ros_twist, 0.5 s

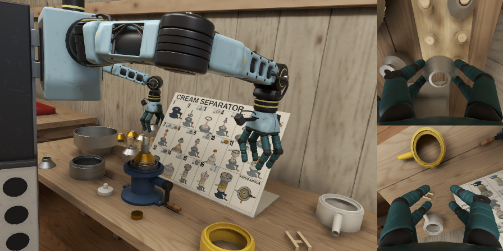R 451 -415 230, 0 1 -100, 0 100 1, 37, tips 19 -26 132, 19 27 131, -19 26 131, -19 -25 131. L 463 324 132, 2 1 -100, 95 32 2, 53, tips 19 34 131, 19 -35 131, -19 -36 131, -19 35 131. Base. Camera -76 -939 473, 49 84 -22, 87 -49 9

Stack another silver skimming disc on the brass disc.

right_twist: {linear: {x: 0.000, y: 0.001, z: 0.000}, angular: {x: 0.00, y: 0.00, z: 0.00}}
right_gripper: {position: 0.037}
right_thumb: {thumb_x: 0.000, thumb_y: 0.000, thumb_z: 0.000}
right_index: {index_x: 0.000, index_y: 0.000, index_z: 0.000}
right_middle: {middle_x: 0.000, middle_y: 0.000, middle_z: 0.000}
right_ring: {ring_x: 0.000, ring_y: 0.000, ring_z: 0.000}
left_twist: {linear: {x: -0.199, y: -0.145, z: 0.097}, angular: {x: 0.01, y: 0.01, z: -0.24}}
left_gripper: {position: 0.038}
left_thumb: {thumb_x: 0.000, thumb_y: 0.000, thumb_z: 0.000}
left_index: {index_x: 0.000, index_y: 0.000, index_z: 0.000}
left_middle: {middle_x: 0.000, middle_y: 0.000, middle_z: 0.000}
left_ring: {ring_x: 0.000, ring_y: 0.000, ring_z: 0.000}
cmd_vel: {linear: {x: 0.000, y: 0.000}, angular: {z: 0.000}}
